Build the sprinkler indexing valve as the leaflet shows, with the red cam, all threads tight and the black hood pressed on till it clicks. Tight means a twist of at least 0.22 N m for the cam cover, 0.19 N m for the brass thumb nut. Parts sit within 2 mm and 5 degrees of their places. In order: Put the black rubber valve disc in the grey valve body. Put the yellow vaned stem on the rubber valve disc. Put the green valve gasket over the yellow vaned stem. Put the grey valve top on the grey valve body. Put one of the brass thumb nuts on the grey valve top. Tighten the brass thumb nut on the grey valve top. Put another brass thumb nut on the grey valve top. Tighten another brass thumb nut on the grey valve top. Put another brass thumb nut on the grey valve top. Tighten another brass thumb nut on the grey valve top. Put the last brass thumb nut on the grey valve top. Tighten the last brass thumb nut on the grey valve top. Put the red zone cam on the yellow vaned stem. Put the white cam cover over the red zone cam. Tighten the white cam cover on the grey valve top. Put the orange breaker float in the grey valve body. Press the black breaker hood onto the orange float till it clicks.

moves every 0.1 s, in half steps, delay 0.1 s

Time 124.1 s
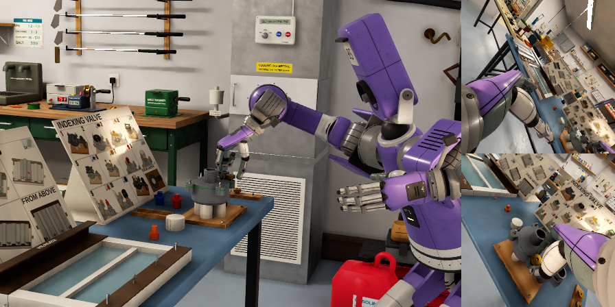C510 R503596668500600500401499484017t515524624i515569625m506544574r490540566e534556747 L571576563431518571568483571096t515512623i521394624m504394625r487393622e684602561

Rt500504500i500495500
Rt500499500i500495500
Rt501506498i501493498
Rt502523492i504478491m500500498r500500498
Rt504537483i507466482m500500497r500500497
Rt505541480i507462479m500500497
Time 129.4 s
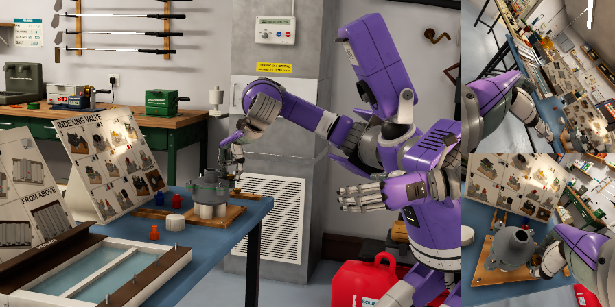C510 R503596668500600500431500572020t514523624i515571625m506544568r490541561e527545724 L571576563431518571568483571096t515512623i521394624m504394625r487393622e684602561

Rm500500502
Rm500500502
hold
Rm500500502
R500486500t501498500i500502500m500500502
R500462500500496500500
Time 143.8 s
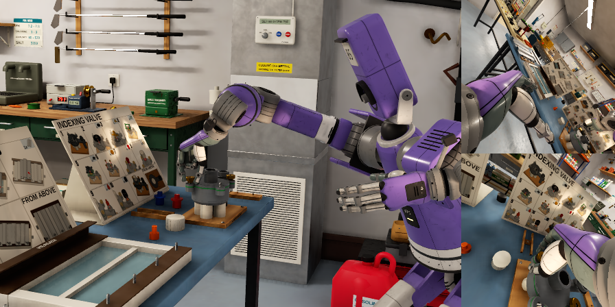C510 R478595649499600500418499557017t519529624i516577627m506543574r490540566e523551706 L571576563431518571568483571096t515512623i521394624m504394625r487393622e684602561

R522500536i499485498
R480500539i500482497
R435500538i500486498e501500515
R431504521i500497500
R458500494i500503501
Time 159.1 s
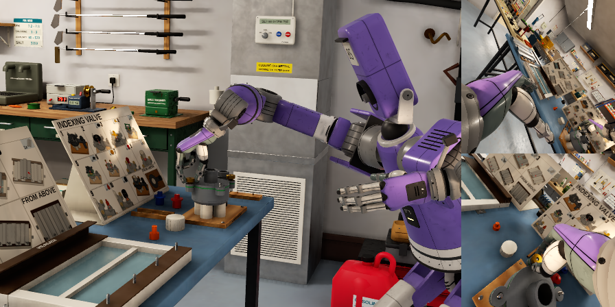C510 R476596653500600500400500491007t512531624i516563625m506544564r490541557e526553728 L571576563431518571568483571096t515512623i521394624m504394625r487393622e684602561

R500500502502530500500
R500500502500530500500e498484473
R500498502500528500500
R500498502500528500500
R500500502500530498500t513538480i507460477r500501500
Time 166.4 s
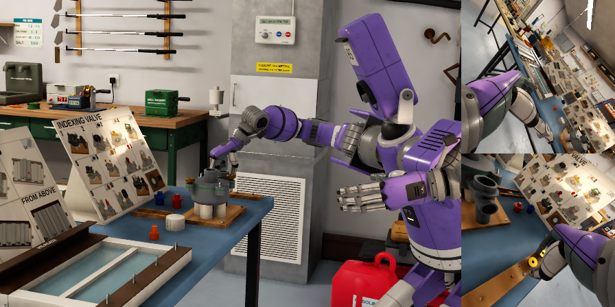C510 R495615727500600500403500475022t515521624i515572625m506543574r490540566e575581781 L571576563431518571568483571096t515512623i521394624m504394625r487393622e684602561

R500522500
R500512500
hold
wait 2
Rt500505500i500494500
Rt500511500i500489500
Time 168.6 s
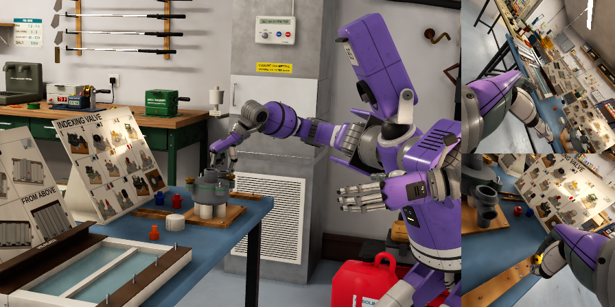C510 R495607726500600500404500472011t515528624i515563625m507544565r490542557e573581780 L571576563431518571568483571096t515512623i521394624m504394625r487393622e684602561

R501432426500478498500
R500456407500478500500m500501499r500501499
R500472399500478500500
R500480395498478500500
R501482393498478500500
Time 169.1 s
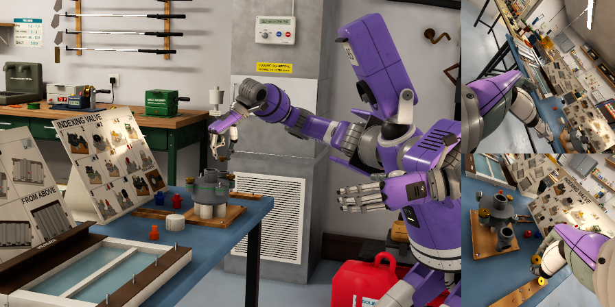C510 R495591708500600500411500455011t515528624i515563625m507545563r490543556e558572774 L571576563431518571568483571096t515512623i521394624m504394625r487393622e684602561

R503482394500478500500
R501482393500478500500
R500482395498478500500
R500482395498478500500e449464438
R502482396500478502500
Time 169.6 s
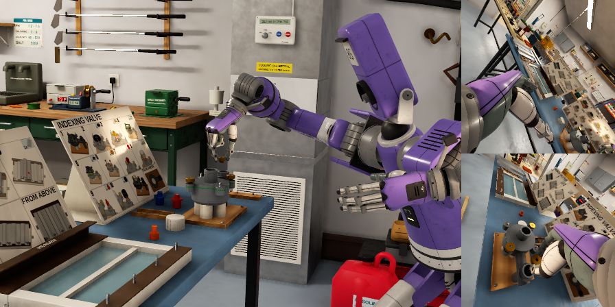C510 R495586680501600500421501438011t515528624i515563625m507545563r490543556e542564760 L571576563431518571568483571096t515512623i521394624m504394625r487393622e684602561

R502482396500478502500
R502488398498478500500
R501502403498480500500
R500526424500482502500
R501540453500484502500e486506474
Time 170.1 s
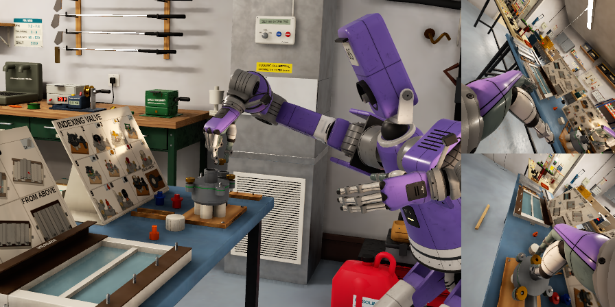C510 R496583653501600500435501424011t515528624i515563625m507545563r490543556e530557741 L571576563431518571568483571096t515512623i521394624m504394625r487393622e684602561

R501544480498488500500
R501530496498494500500
R500516502
R500504502
hold
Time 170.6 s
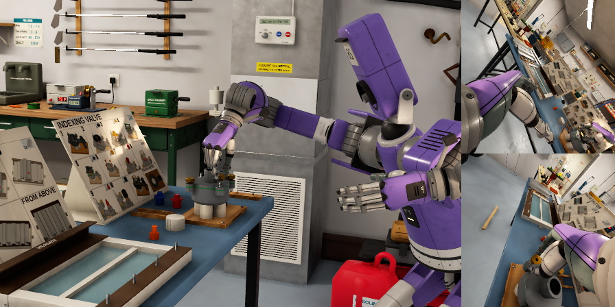C510 R496591646501600500442500418011t515528624i515563625m507545563r490543556e528559737 L571576563431518571568483571096t515512623i521394624m504394625r487393622e684602561

hold
hold
R501502502t499507499
R501506502
R501510502
R500512500
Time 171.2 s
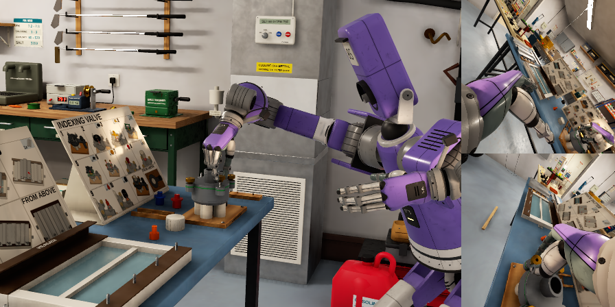C510 R496592647501600500442500418011t514527624i515563625m507545563r490543556e528560738 L571576563431518571568483571096t515512623i521394624m504394625r487393622e684602561

R500512500
R500512500
R500508500
R500504500
hold
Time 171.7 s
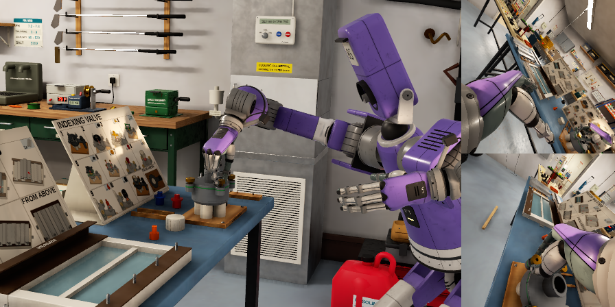C510 R496595647501600500442500419011t514528624i515563625m507545563r490543556e528561738 L571576563431518571568483571096t515512623i521394624m504394625r487393622e684602561

hold
R500502500500528500500
R500502500500558500500
R500502500502570500500t501507498
R500502500502572500500e492474465
R500502500500572500500
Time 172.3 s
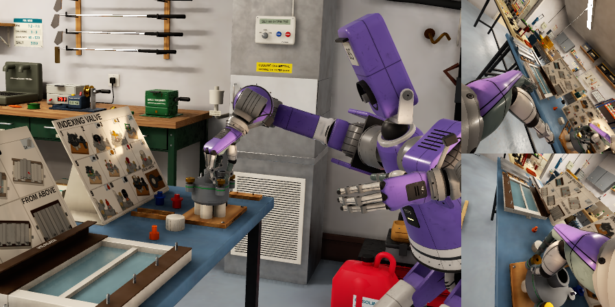C510 R496595647501600500415501447011t513528624i515563625m507545563r490543556e527559735 L571576563431518571568483571096t515512623i521394624m504394625r487393622e684602561

R500500500500572500500
R500500498502572500500t503507498e489474442
R500502498502566500500
R502500499500542502500
R502502499500516500500
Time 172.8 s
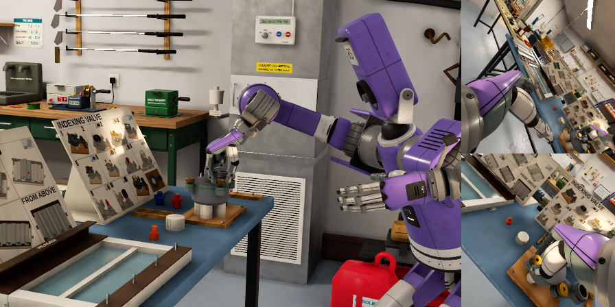C510 R496595647500600500400500506011t514528624i515563625m507545563r490543556e524552722 L571576563431518571568483571096t515512623i521394624m504394625r487393622e684602561

hold
R500500498
Rt502505499i501494498
R500500498500500500500t500502500i500498500
Rt500499500i500501500
Rt500499500i500501500
Rt500498500i500502500
Rt500497500i500502500
hold
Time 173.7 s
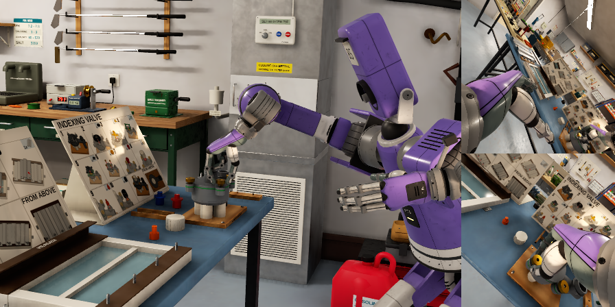C510 R496595647500600500400500509015t514525624i515566625m507545563r490543556e524552720 L571576563431518571568483571096t515512623i521394624m504394625r487393622e684602561

Rt501499500i500503500m500499504r500499503
Ri500503500m500498507r500499505
Rt501500501m500498507r500499505
Rm499500506r500499505
Rm499501504r500499505
Rm500500502r500499504
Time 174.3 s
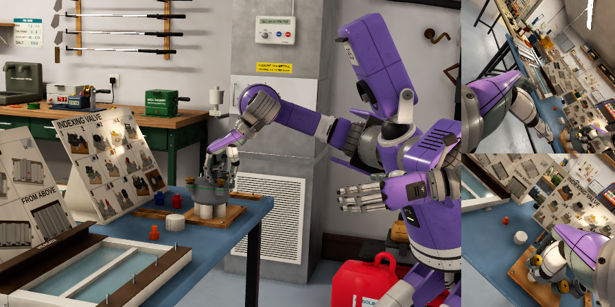C510 R496595647500600500400500509017t514524624i515570625m507543570r490542561e524552720 L571576563431518571568483571096t515512623i521394624m504394625r487393622e684602561

Rm500500502r500499503
R500500492
R504500482
R522500485m500501501
R539500493500500502500
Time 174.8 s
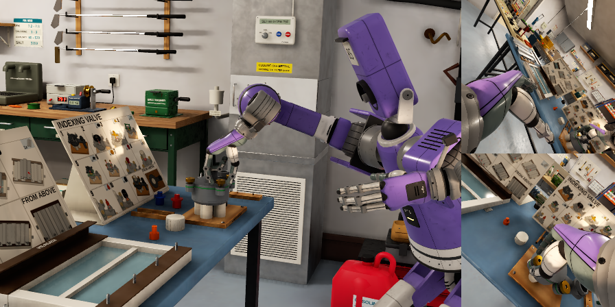C510 R496595645500600500400500509017t514524625i515570625m506543573r490540566e524552719 L571576563431518571568483571096t515512623i521394624m504394625r487393622e684602561

R535498508e504492507
R521500524e507492522
R512500538i499488499
R500500543i499483498
R463500526i500479498
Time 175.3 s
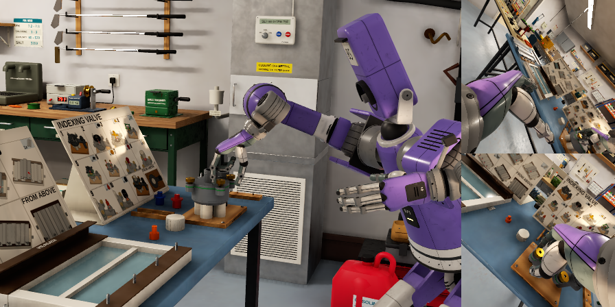C510 R502595648499600500400499509025t515524625i515584626m506544574r490540566e525551722 L570576562431518571568483571096t515512623i521394624m504394625r487393622e684602561

R426500501i501484497
R432502484i500497500
R467502474i500505501
R488500464t506508499
R502500459t511512499i500505500e496492464
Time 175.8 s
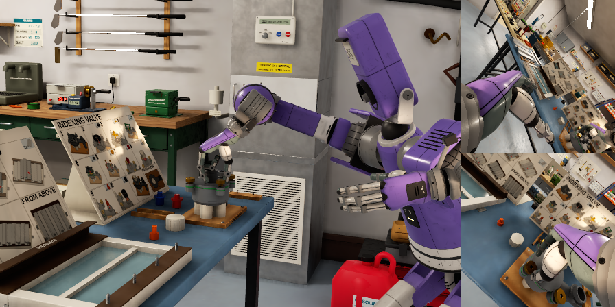C510 R491595649500600500400500509025t506514625i515565625m506544574r490540566e524553721 L571576563431518571568483571096t515512623i521394624m504394625r487393622e684602561

R538500470t516516499i500502500e501486480
R571502494t513520498e504486499
R566500518t502506499
R534500529t497498501
R513502540t496495501i499492499
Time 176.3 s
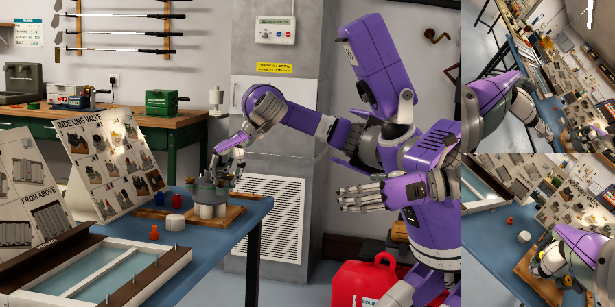C510 R501595644499600499400499509017t520529623i516577626m506544574r490540566e524551718 L571576562431518571568483571096t515512623i521394624m504394625r487393622e684602561

R500502543t497496501i498485499
R463500526i499480498
R426500501i500485498
R430502483i500497499e494502480
R465502473i500503501
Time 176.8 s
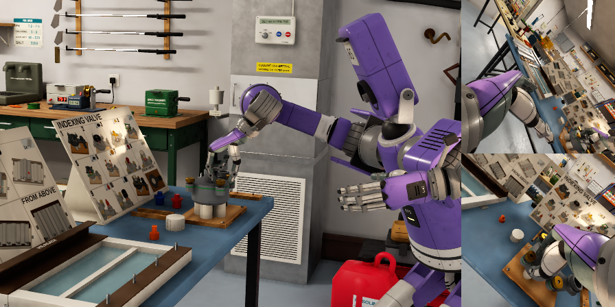C510 R495595651500600500400500509016t515524624i515565625m506544574r490540566e525553724 L571576563431518571568483571096t515512623i521394624m504394625r487393622e684602561

R488498464t505508500i500505501
R502500459t511512500i500504501
R538500470t515516500
R572500493t513520498
R564498517t503506499
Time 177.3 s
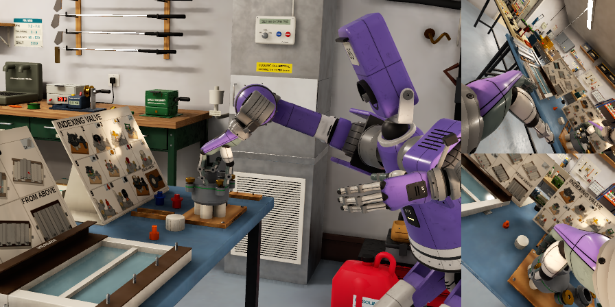C510 R494595643500600500400500509020t515521625i515569626m506544574r490540566e524552717 L571576562431518571568483571096t515512623i521394624m504394625r487393622e684602561

R532498528t498498500e508490525
R513502538t496495501i499492499e509496533
R500502543i499485498
R462500528i499481497
R426500501i500484497
